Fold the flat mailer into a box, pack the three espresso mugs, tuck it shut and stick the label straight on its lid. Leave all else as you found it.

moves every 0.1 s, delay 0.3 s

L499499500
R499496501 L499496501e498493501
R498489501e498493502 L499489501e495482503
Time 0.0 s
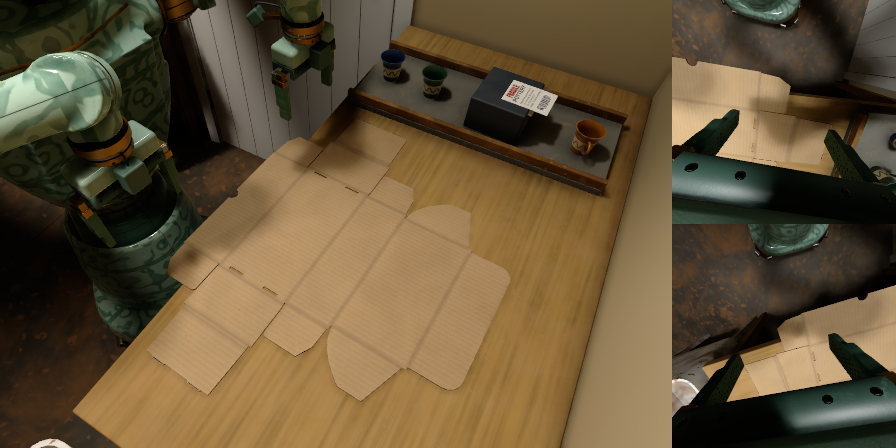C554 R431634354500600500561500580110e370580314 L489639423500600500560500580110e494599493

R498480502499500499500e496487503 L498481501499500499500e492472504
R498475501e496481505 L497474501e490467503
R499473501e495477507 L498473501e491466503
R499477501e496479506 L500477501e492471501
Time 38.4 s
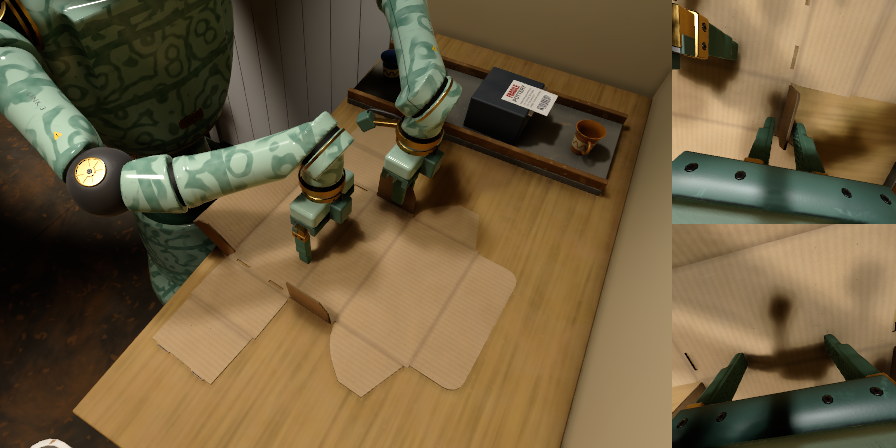C554 R497666365501600500558499581100e425616353 L532658382496600503558500581020e519591450

L501501500500500500495
hold
L501500499500500500497
hold
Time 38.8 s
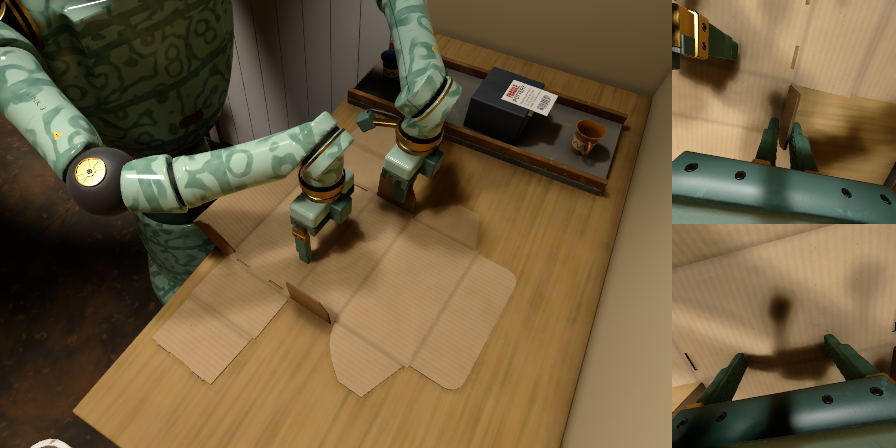C554 R497666365501600500558499581100e425616353 L532659383496600503558500581010e519591450

L500500500500500500497
hold
hold
hold
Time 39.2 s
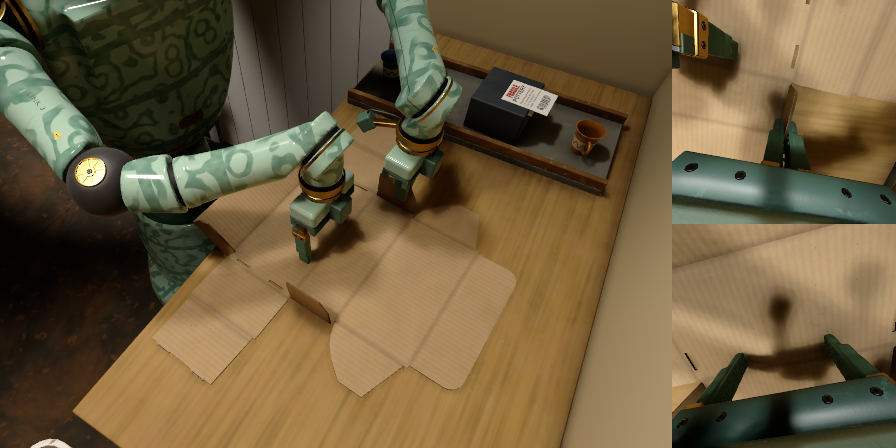C554 R497666365501600500558499581100e425616353 L532659382496600503558500581003e519591450

L498496502499500497500
L495492505496500494505
L492490507495500493500
L490489507495501493500
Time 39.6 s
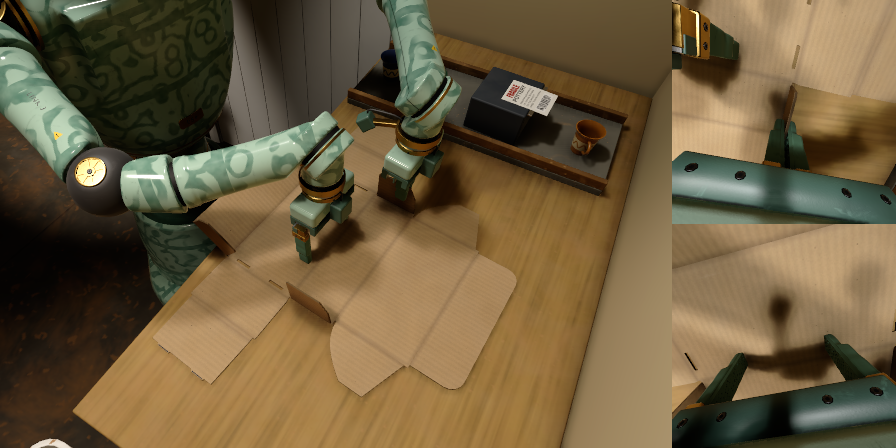C554 R497666365501600500558499581100e425616353 L532659382496600502558500582002e520590451

L491489506496501493500
L492491505496501494500
L492492504496501494500
L493493504495501493500
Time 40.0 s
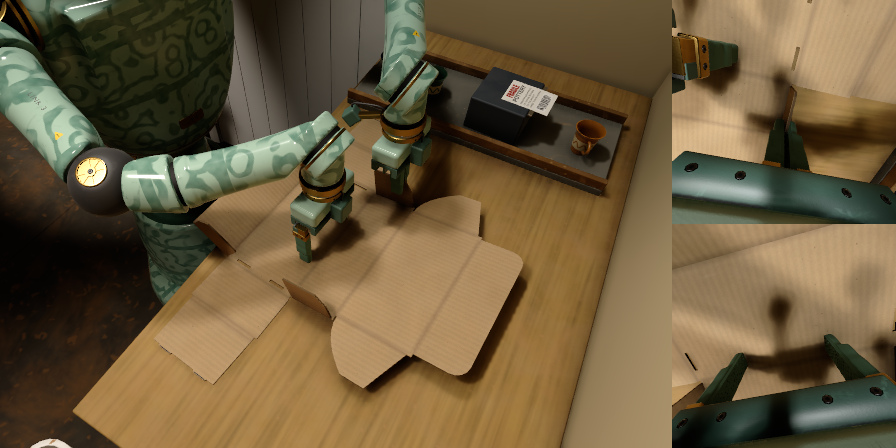C554 R497666366500600501557499582100e425616353 L529656385510599493557500582002e524584459

L493493504495501493500
L493494504495501493500
L493494504495501493500
R499508497498502500500 L492495504495501494500
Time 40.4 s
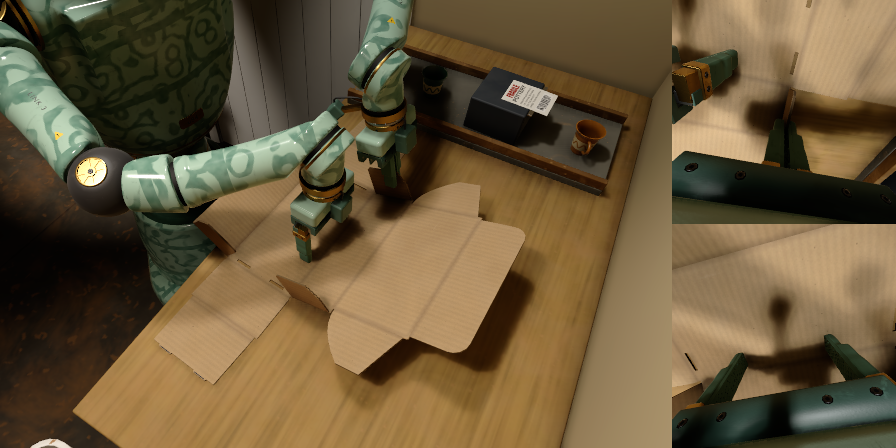C554 R497666366500600501557499582100e425616353 L527654386521597486558500582003e526581463

R499508497495502496500 L487496508497500496500e500489505
R499507497492502491500 L482497512
R499507497490502488500 L478502514501501501505
R499507497490502488500 L478507514
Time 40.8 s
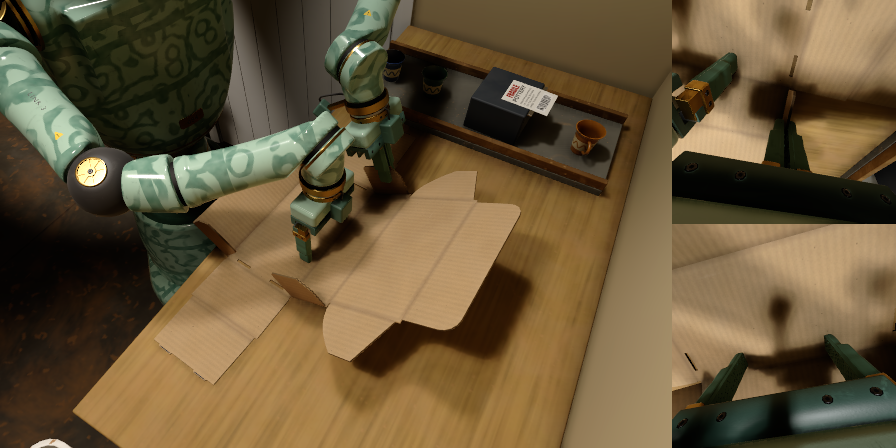C554 R497666366501600500557499582100e424616352 L525653388531593478558501582003e526579466

R500507498490501488500 L478512514
R499507498490501488500 L479516514
R499507498490501488500 L481520512
R499507499491501489500 L484521510
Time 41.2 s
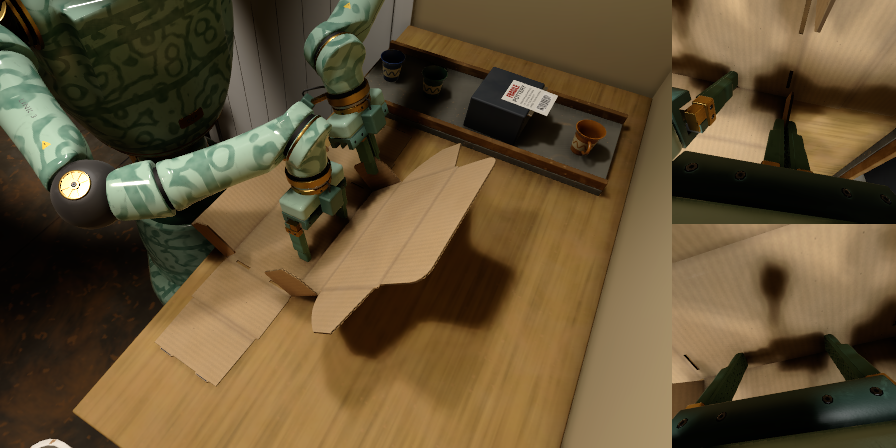C554 R496666365518598488558499582100e417620348 L518653393532592476557501582003e527577467

R499508499495501494500 L490517507
L495511503
hold
hold
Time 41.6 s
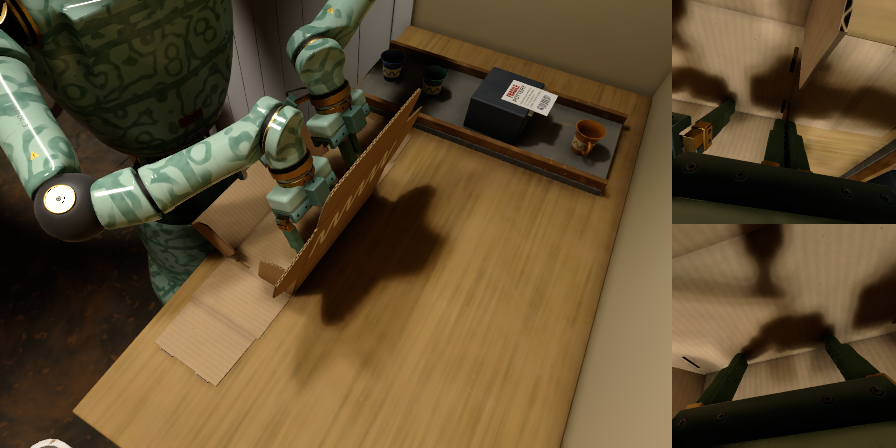C554 R496665365535590476558499581100e412623346 L511658398532592477558500582003e527579466

L500505499
R497505499500500501495
R488490499499500500500 L501506500
R477473500498500499500 L501507500
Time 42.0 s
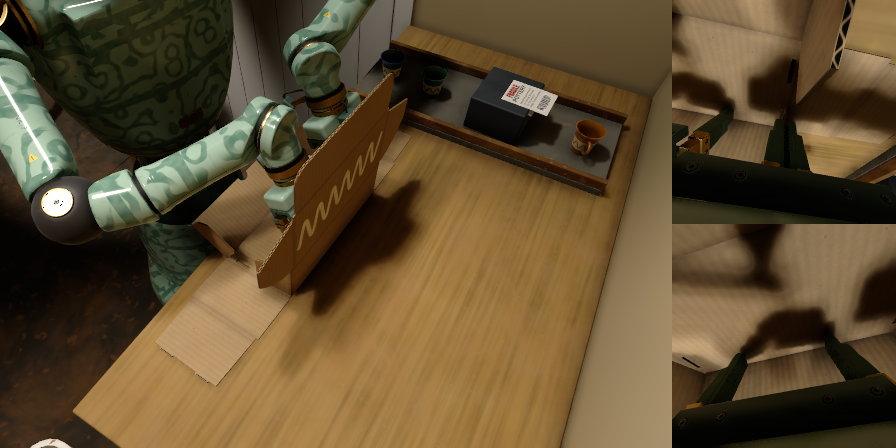C554 R496665365536590475558499581100e412623346 L510659398531592477558500582003e527579466

R472460499497499497495
R469461495497499496500
R466472484496499495495
R463484474496498495500
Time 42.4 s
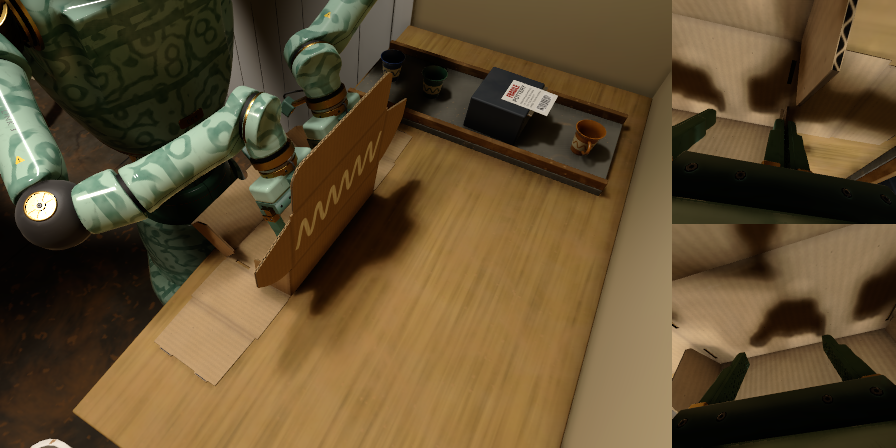C554 R489656365538589473557500582090e407619341 L510660398531592477558500581003e527579466

R460492468496498495495
R460497468496498496500
R461509479498499497495
R466519493
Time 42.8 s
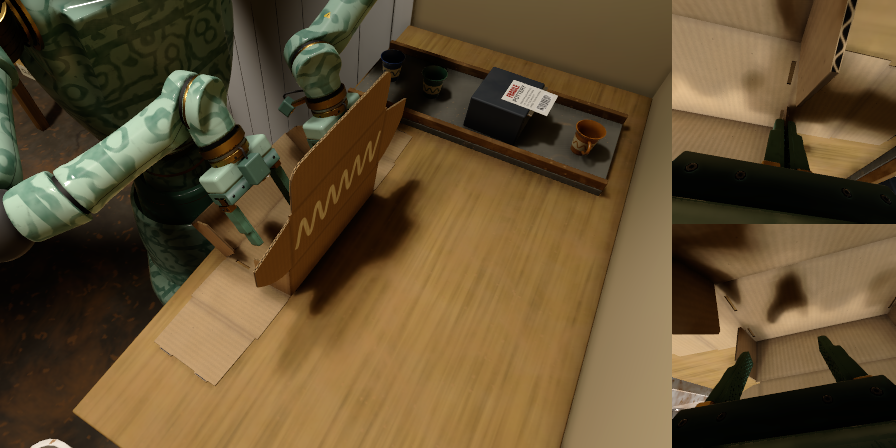C554 R474648356546584470555500583080e389616333 L510660398531592477558500581003e527579466

R479516499500500500495
R493507500
R500502500500501501495
hold
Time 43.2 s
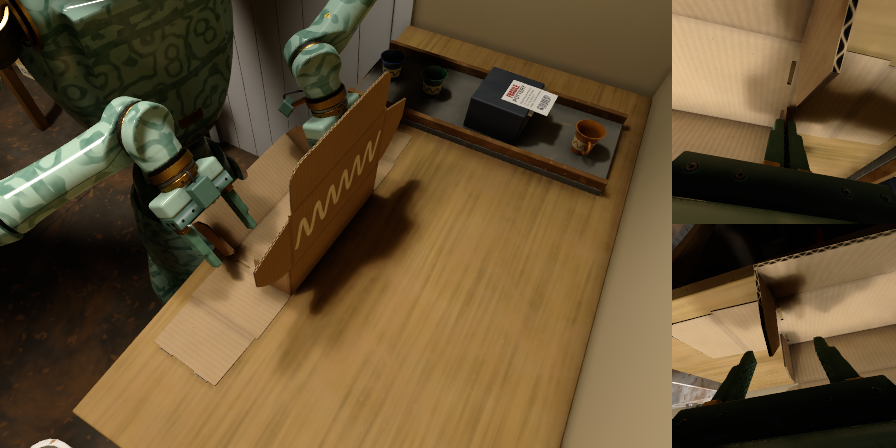C554 R460652351549581469554500584070e371617332 L510660398531592478558500581003e527579466

R500500500500500500495
hold
R501500499500500500495
R501500499
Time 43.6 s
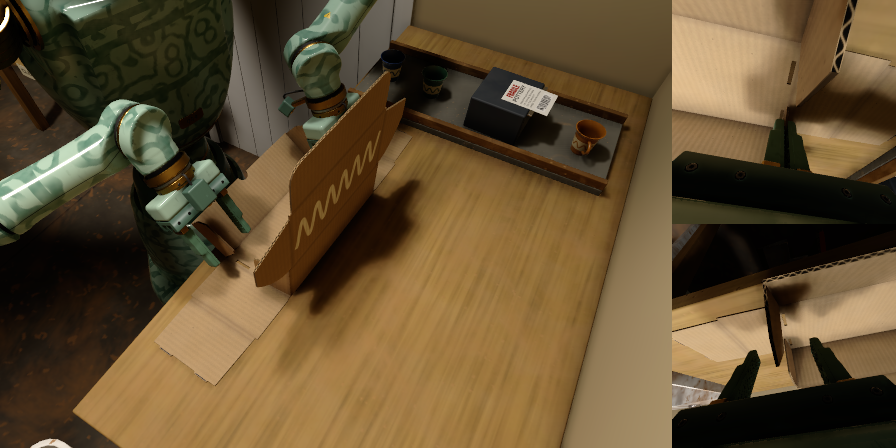C554 R460653351548582468555500584060e372618332 L510660398531592478558500581002e527579466

R501500500500500500495
hold
R500504500500500500496
R495520502
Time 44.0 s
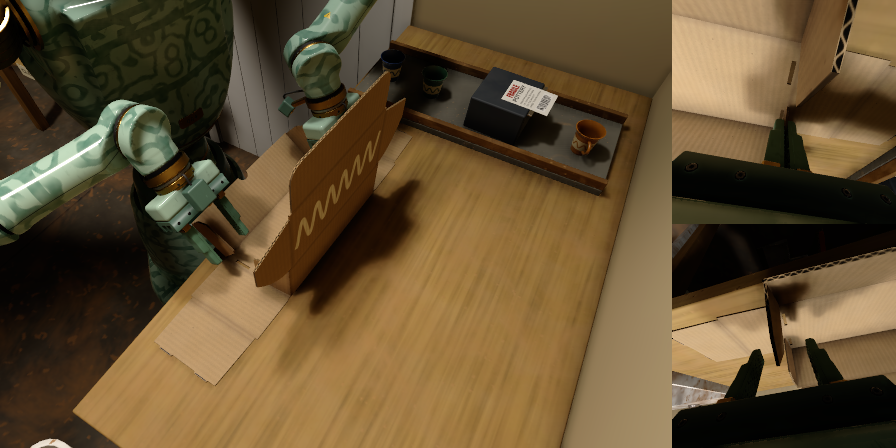C554 R460653351548582468555500584050e371618332 L510660398531592478558500581002e527579466

R492534504
R499527501
R508510495
R513498491
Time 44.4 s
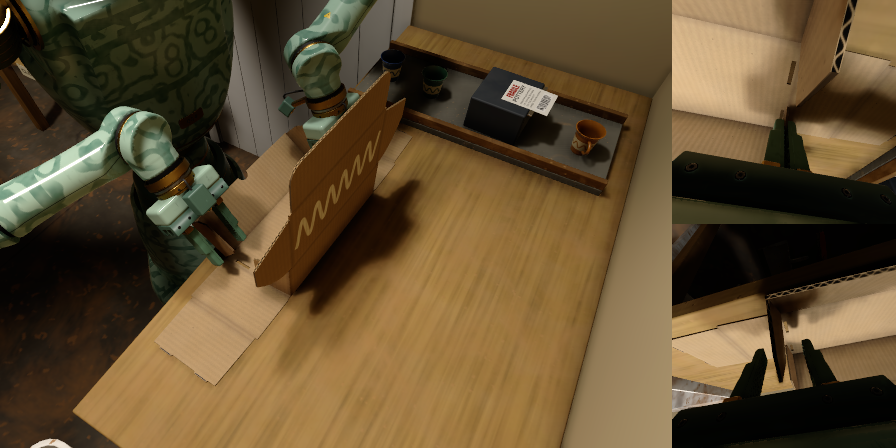C554 R458660352548582468555500584046e369621334 L510660398531592478558500581003e527579466

R513496491
R514499491
R515501490
R517502489
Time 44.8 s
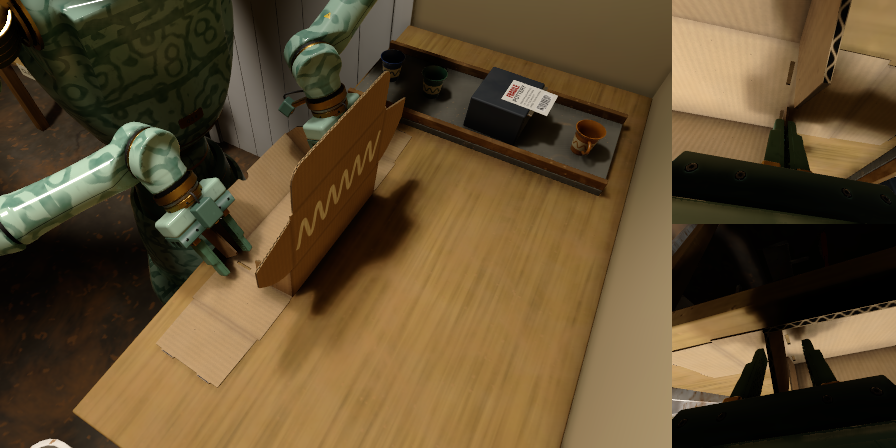C554 R462661349548582468555500584046e371622334 L510660398531592477558500581003e527579466

R520503488500501500484
R525506485
R528508485
R520508490
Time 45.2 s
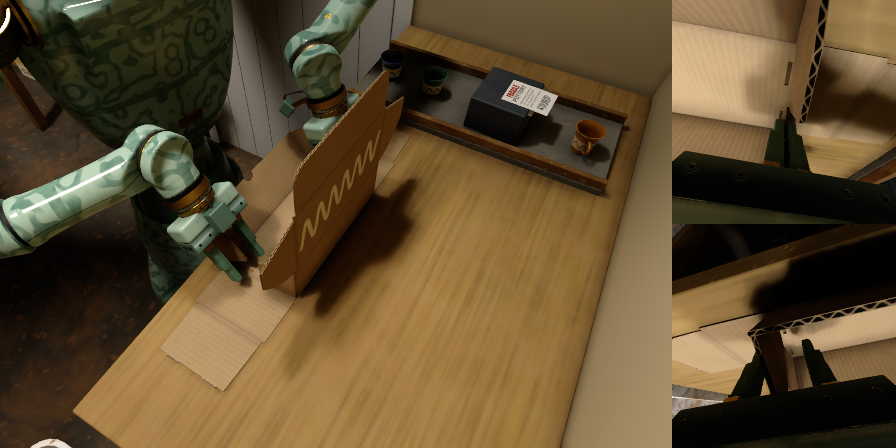C554 R468660346548582468555500584030e376622334 L510660398531592477558500581003e527580466

R509507496499500499500
hold
hold
R506505496
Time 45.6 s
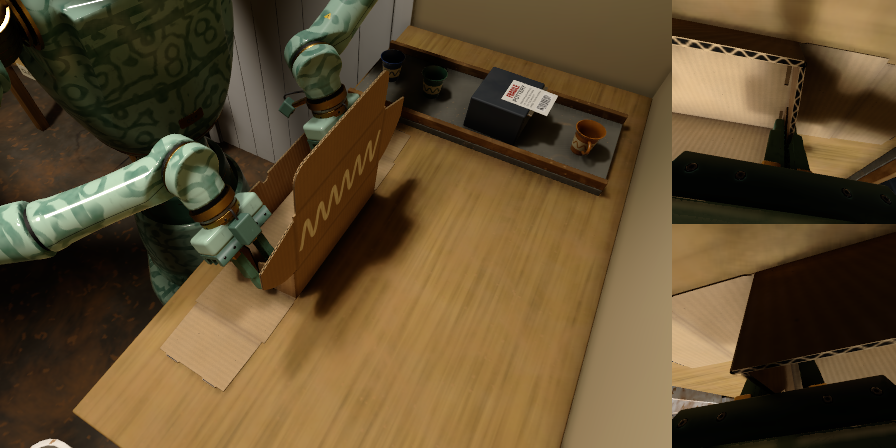C554 R476661342547583469555500584030e382622334 L510660398531592478558500581003e527579466

R510505494
R508504495
hold
hold
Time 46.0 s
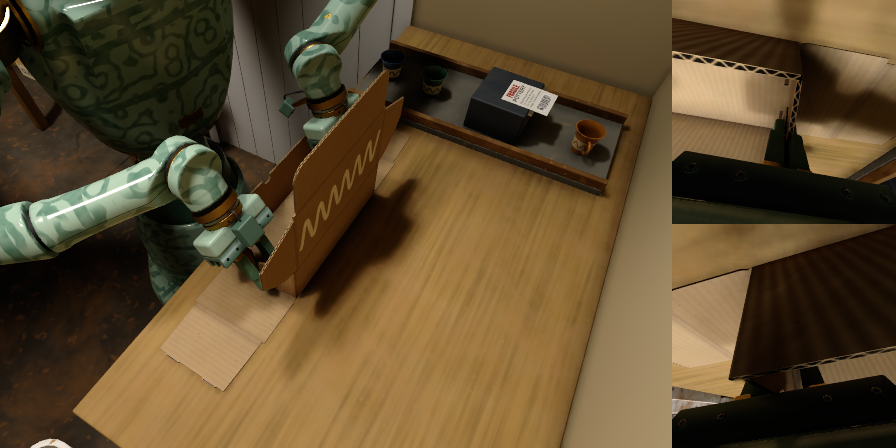C554 R478661340547583469555500584030e383622335 L510660398531592478558500582002e527579466

R501502500499500499470
hold
hold
hold
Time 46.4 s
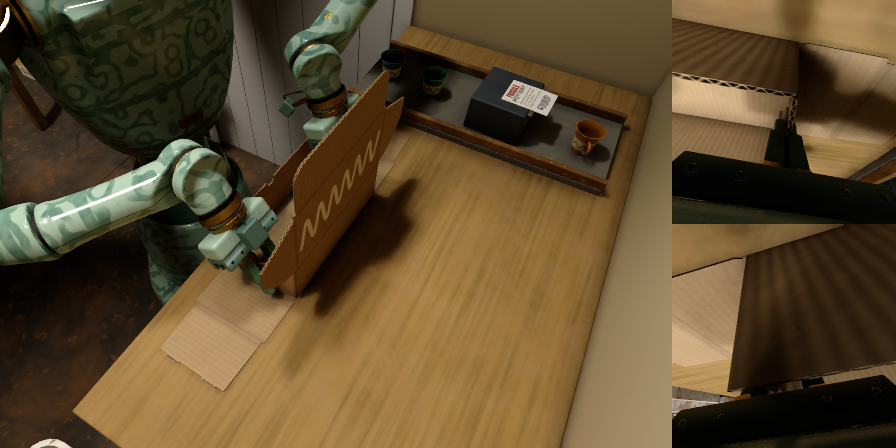C554 R478661340548582468555500584030e384622335 L510660398531592478558500582002e527579466

hold
hold
hold
hold
hold
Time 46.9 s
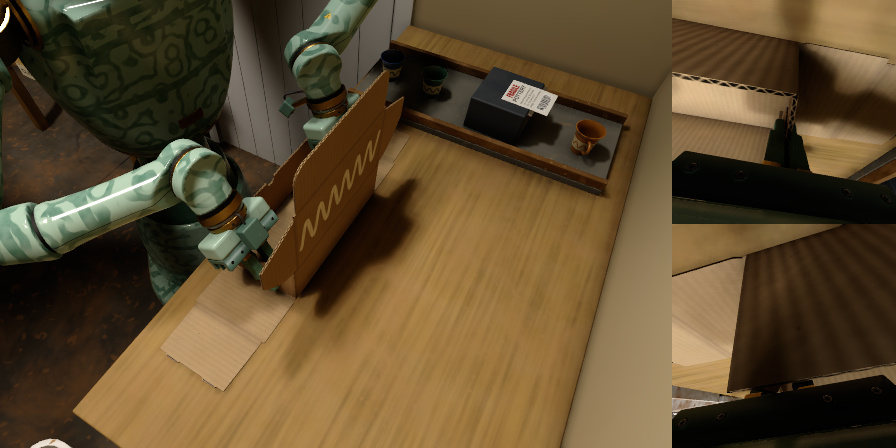C554 R479661340548582469555500584003e384622335 L510660398531592478558500582003e527579466

hold
R498502496 L498503497501500501490
R496501493 L496502493
R492501487 L492502487
R490501484 L489502485
R493501488 L491502489
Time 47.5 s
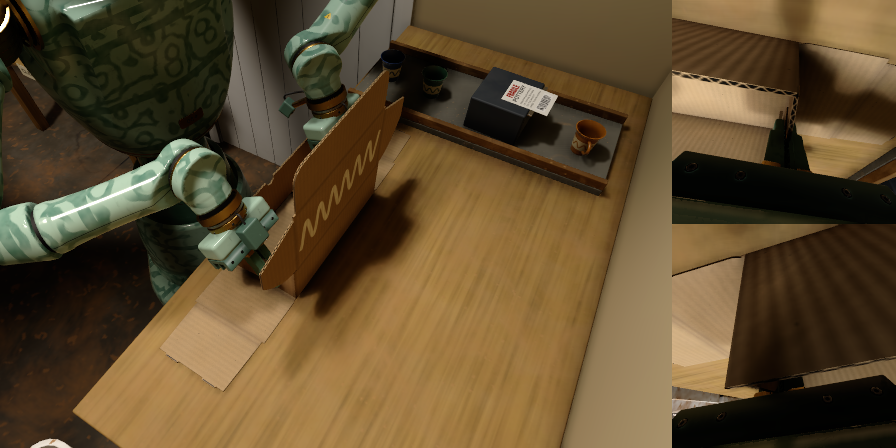C554 R478661339548582469555500584002e382622334 L510660397531592478558500582002e526579465

R497501495 L496502496500501501528
R500502499
R500503500 L499498501
L495484504
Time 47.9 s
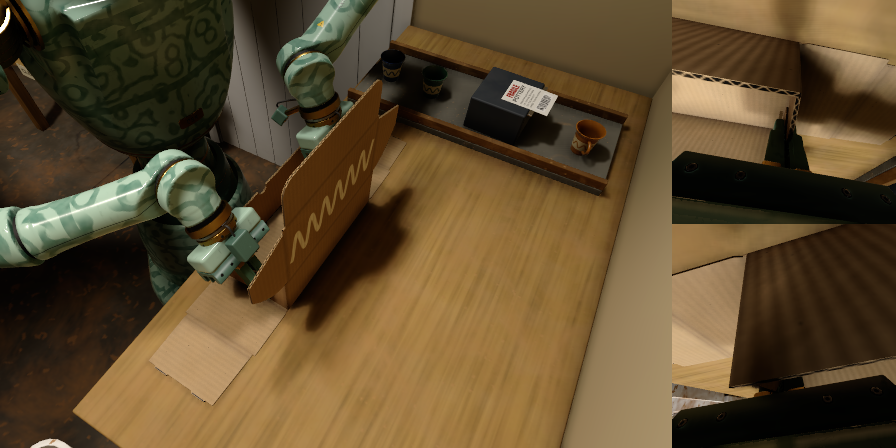C554 R475661335548582469555499584002e379621334 L507660392531593478558500582007e524580460

L490470507
L489464511
L493466516501500502500
L502474524501499505500
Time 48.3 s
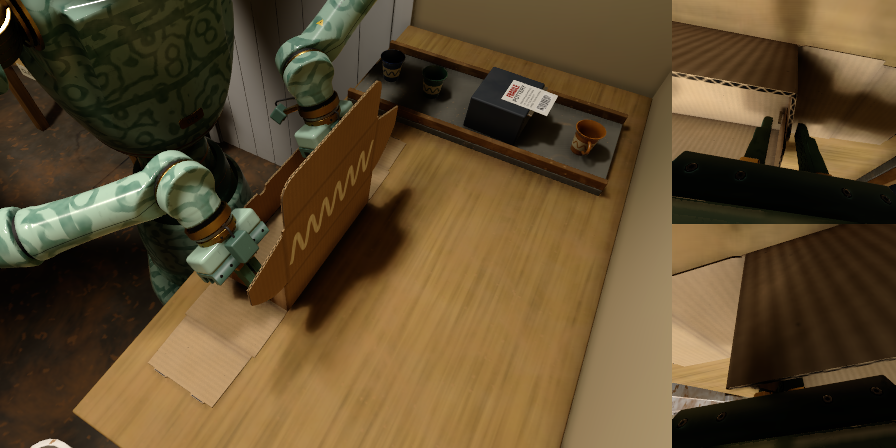C554 R476661334548582469555500584002e379621334 L506656394530593478558500581030e524575462

L510484531502499507493
L517493535502499509500
L520499536502499509493
L522504535502499509500
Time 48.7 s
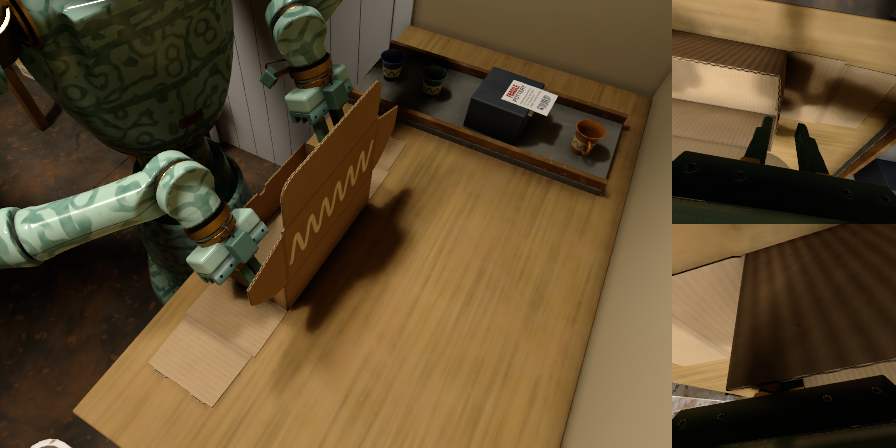C554 R475661334548582469555500584002e379621334 L504644401526594478558503582028e526568473

L522508534502500509493
R499503500500500500500 L523511533503500509500
R499503500501500500500 L523513532503499509492
R499503499502500499500 L523513530502499509500
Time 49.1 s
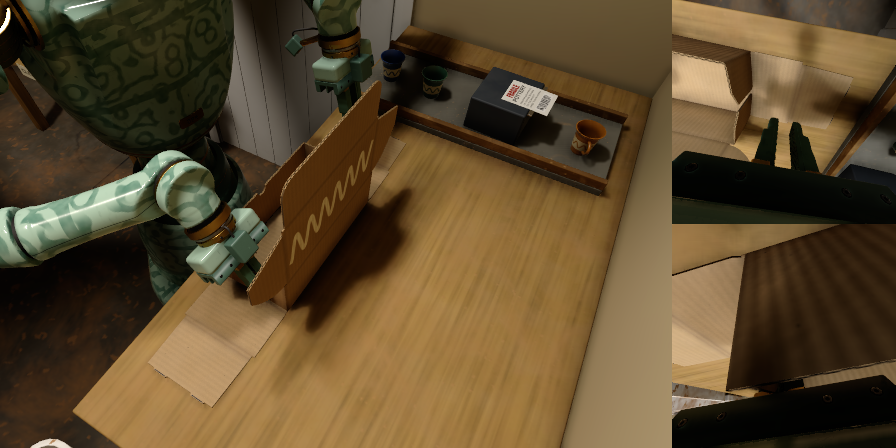C554 R476661334549582469555500584002e379621334 L512644416514597480556509582008e531573494

R499503499503500499500 L523515530502499509500
R499503499503500499500 L521520527502499509500
R499503500503501499500 L516526521502499508500
L509533511501499505500
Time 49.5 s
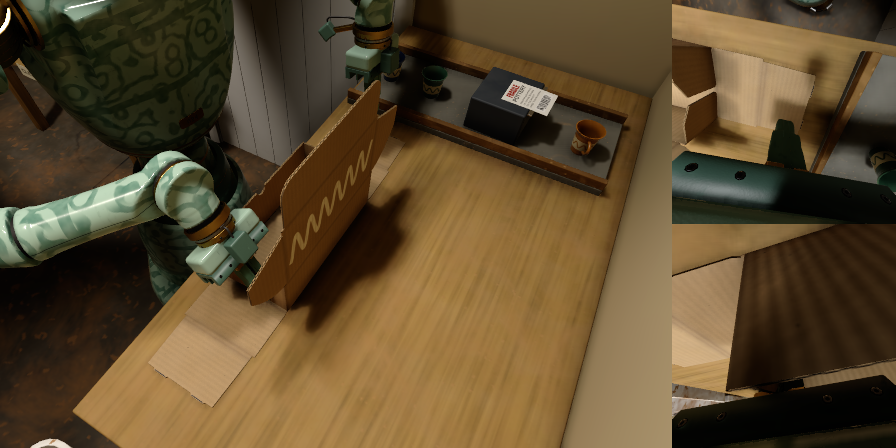C554 R475661334549582470555498584002e378621334 L522649429501599483554514583000e531580510

L502535501500500502500
R500503500501500500500 L494522490499500502500
L489502483497500502500
L489480482494500503500
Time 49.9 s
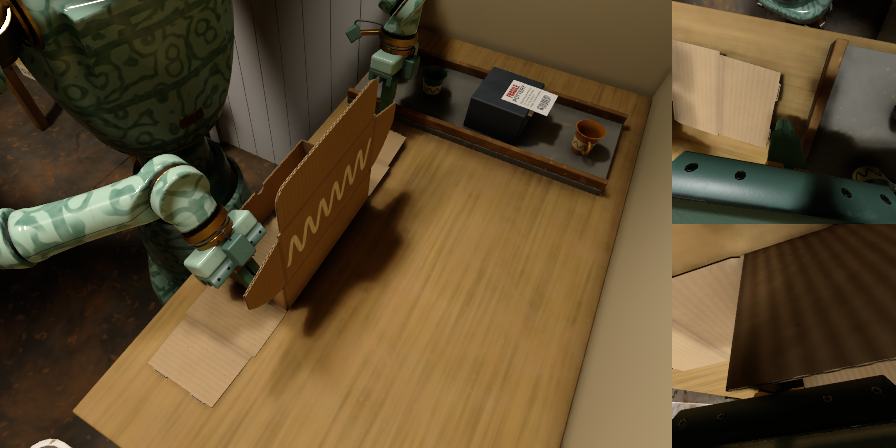C554 R475661334550582471555495583002e377621334 L527661437491598485552518584000e531587513

L489466483492500504500
R501503504500499500500 L486459479491500505500e499486500
R501503505500499501500 L484459476492500505520e500486495
R501505505499499501500 L485463477495500504500e501486490
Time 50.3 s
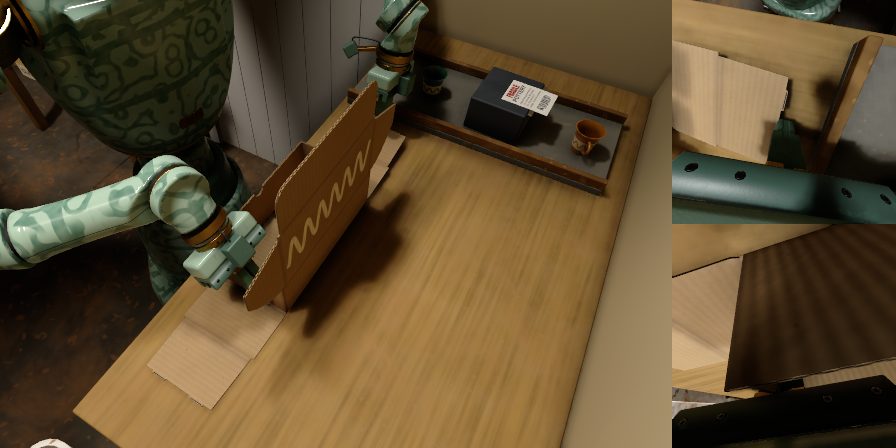C554 R475661333550582470556497583002e377621334 L524660431488597480551524583000e531587512

R501506504499499501500 L486468479498500502533e501485485
R501506503499499501500 L487475480e501486482
L487480478499501500525e501488481
L487485478e500488478
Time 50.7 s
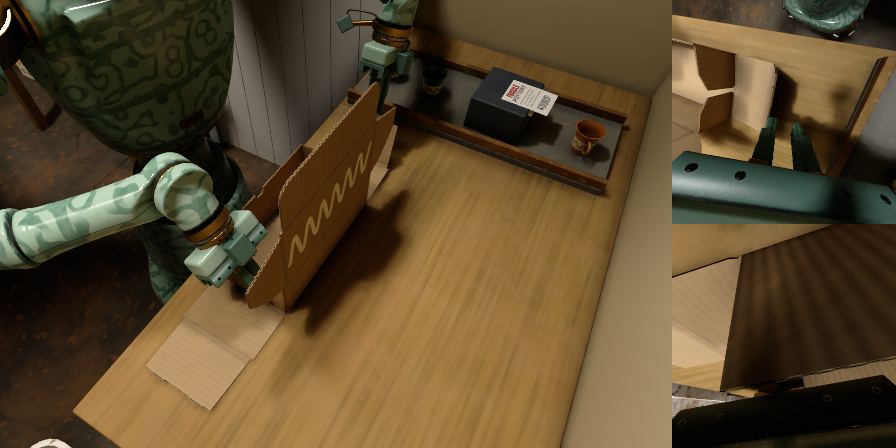C554 R475661334548582468556499583002e378622333 L518644422482594471549534580034e531580508

L486489478500500500520e500491476
L484494475e500494473
L482501471500500501510e499495468
L481507468e498498465
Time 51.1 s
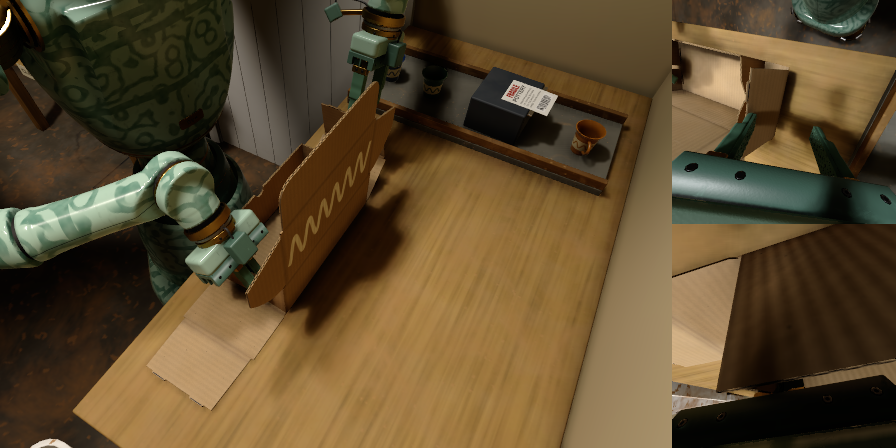C554 R475661334548582468556500583002e379621334 L513636413482594471550534580084e531575499

L481514469
L484522474
L487527479500500499482
L489529480501500495500
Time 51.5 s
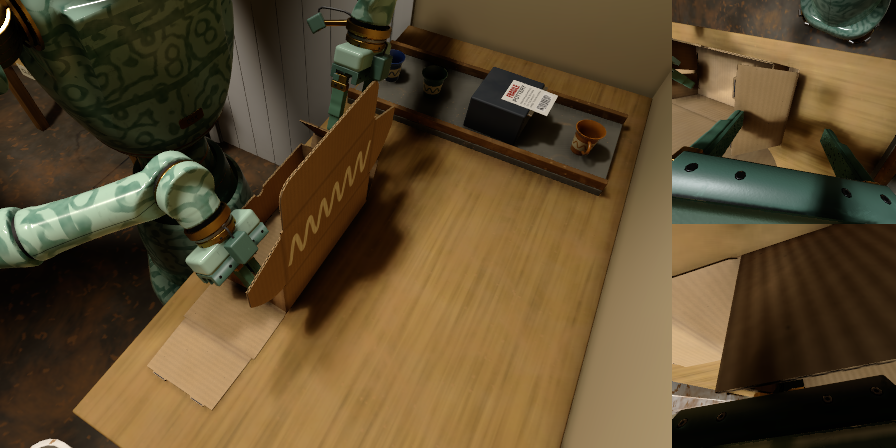C554 R475661334548582468556500583002e379622334 L506637401482594471549534580100e531575485

L491528479503500491469
L496528483505499488500
L501529490507499485482
L506526498507498483500
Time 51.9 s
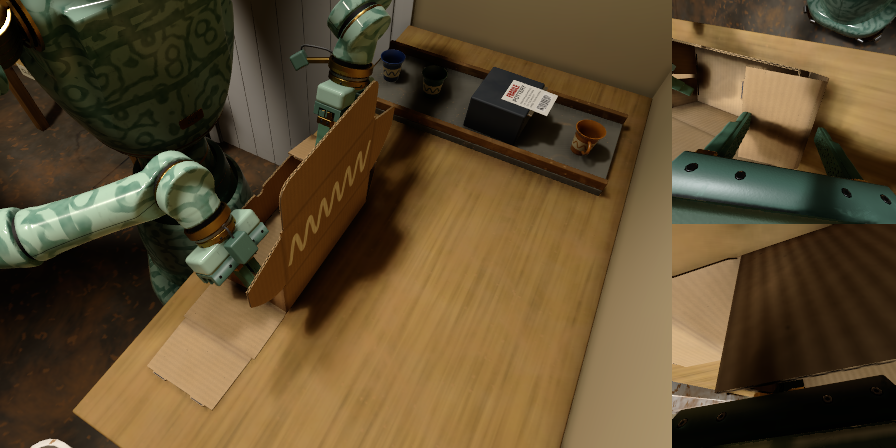C554 R475661334548582468555500583002e379622334 L500648392486595472551531580068e528578471

R501506503 L507524500507498484490
L510521504506498487483
L510516505503499490481
L508508505501500494500
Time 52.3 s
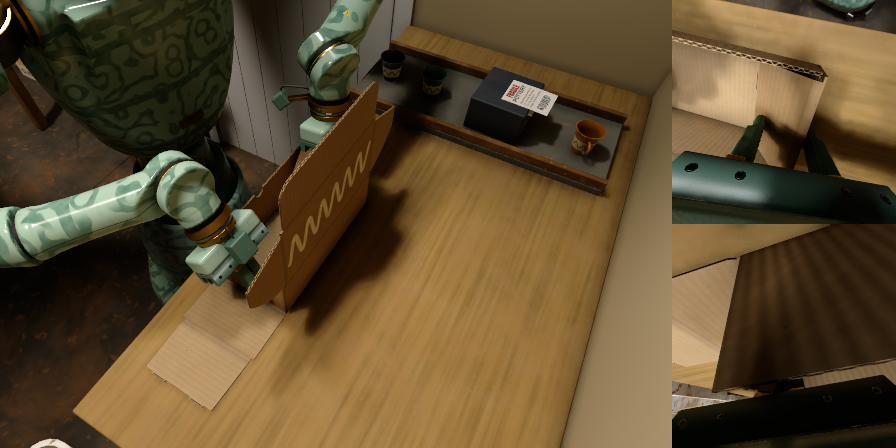C554 R475661334547582468556500583003e379621334 L501658389508598483553510584040e522576458

L508505506500501498490
L508504507501500499490
L508503508502500498490
L506503506502500498490
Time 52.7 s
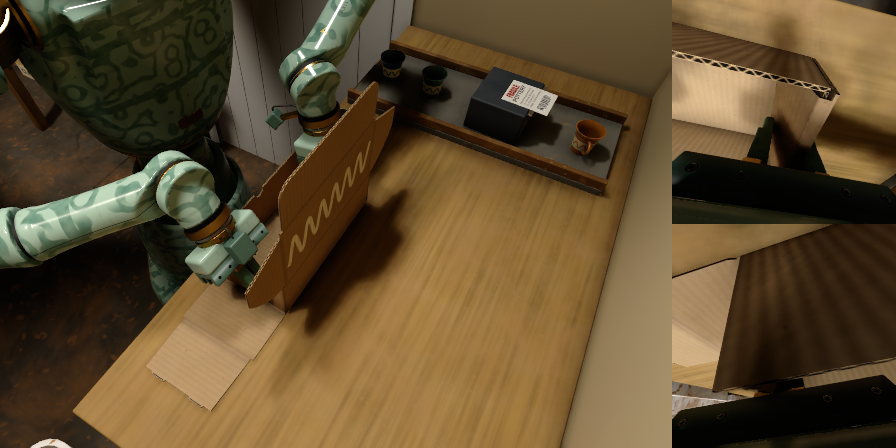C554 R475661334548582468556500583002e379621334 L503661390519597486552502585026e521575456

L505503504502500498490
L504503503502500499491
L504503503502500499492
L502503501501500499495
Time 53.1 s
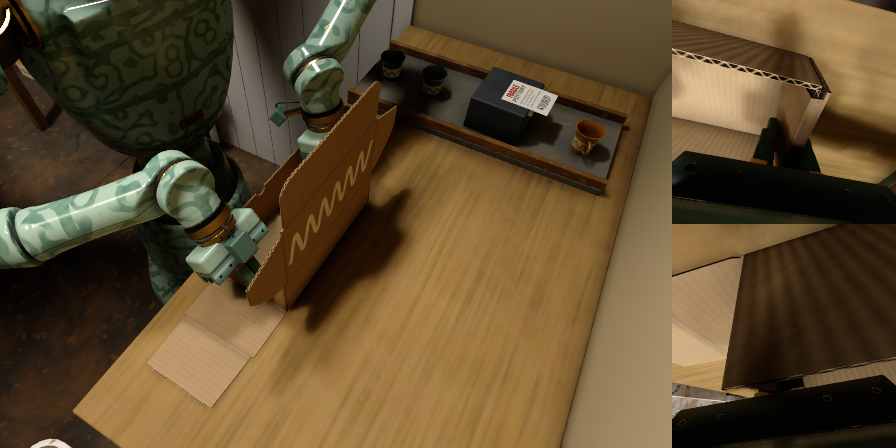C554 R475661334548582468555500583002e379621334 L505661392519597485552502585016e522575458

L502503501501500499495
L502503501501500500495
hold
hold
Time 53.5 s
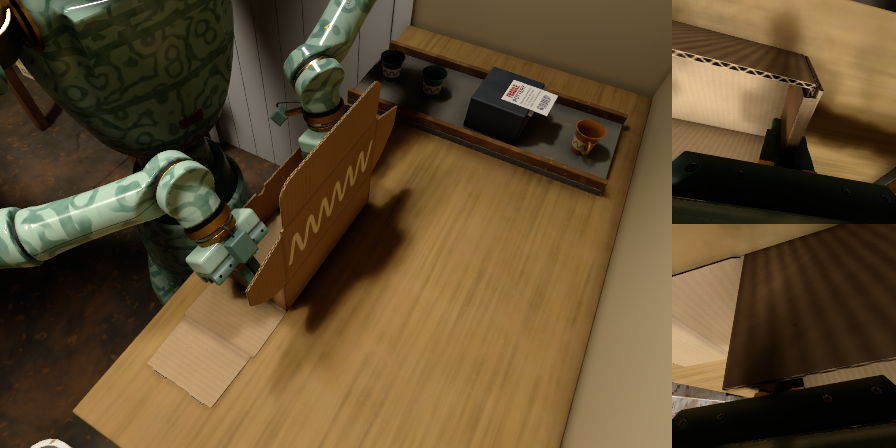C554 R475661334548582468555500583002e379621334 L505661393521597487552500585009e521575457

L502503500500500500508
L501504500
L501509500
L501514500500500501508
L501516500
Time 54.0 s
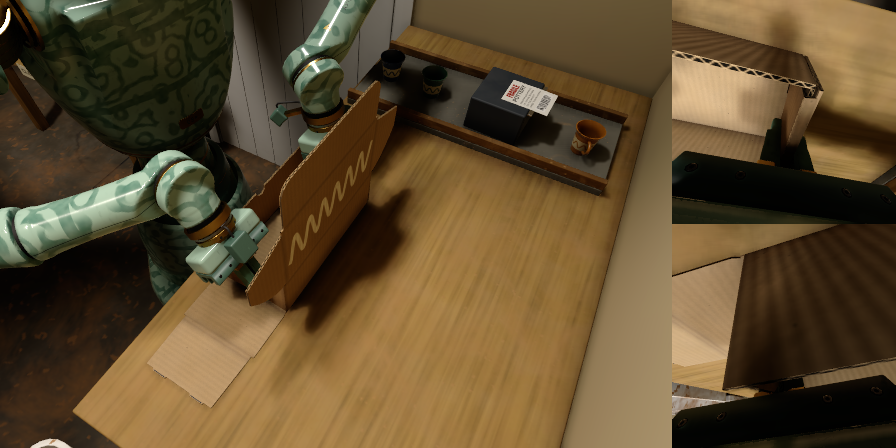C554 R475661334548582468555500583002e379621334 L505661393521597487552500585009e521575457

L501516500
L501514500
L501513500
L501512500
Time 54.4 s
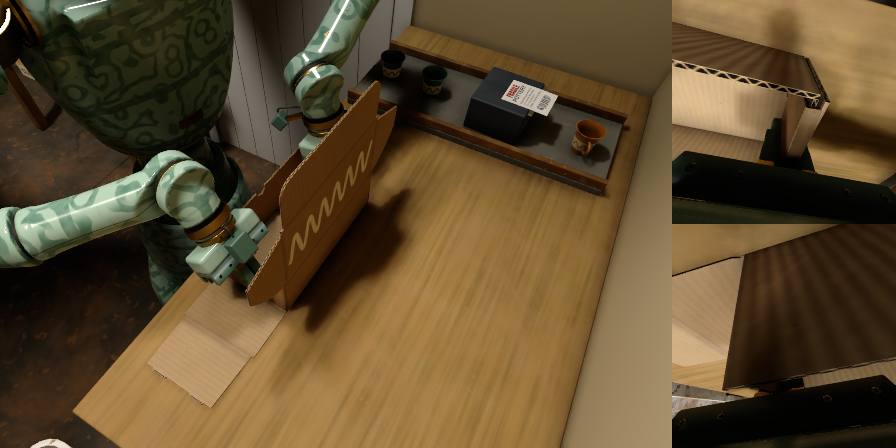C554 R475661334548582468555500583002e379621334 L505665393521597487552500585010e522578456

hold
hold
hold
R501506500499500500528 L502507500499501499490
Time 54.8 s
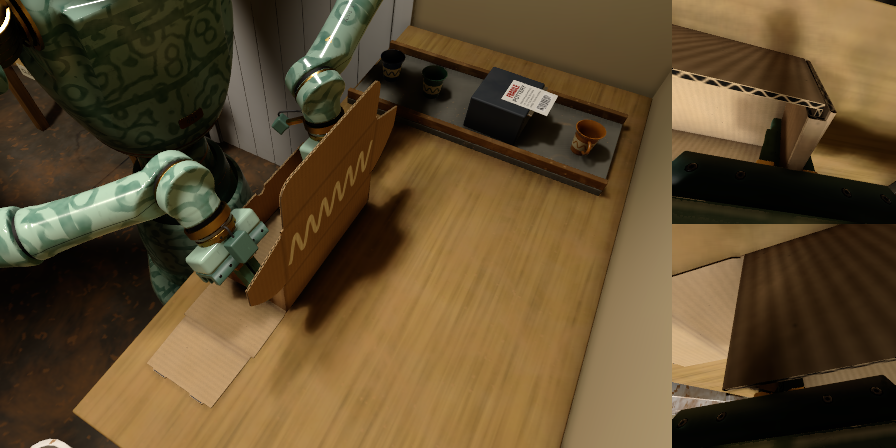C554 R475661334548582468555500583002e379621334 L505666393520597488552500585010e522578456

R499504501 L502504500
R493492506
R485478511
R480467513500500500500 L501503500
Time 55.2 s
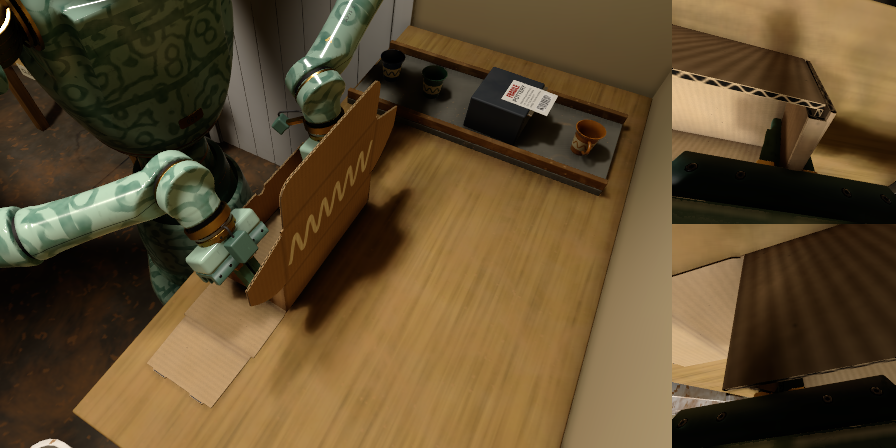C554 R475661334548582468555500583023e379622334 L505666393520597488552500585009e522578456

R480466511502499502500 L504503500
R480468502505499505500 L517503503499499499500
R480473492508498508493 L532502505499498499500
R484482478510498510500 L540501507499497499500
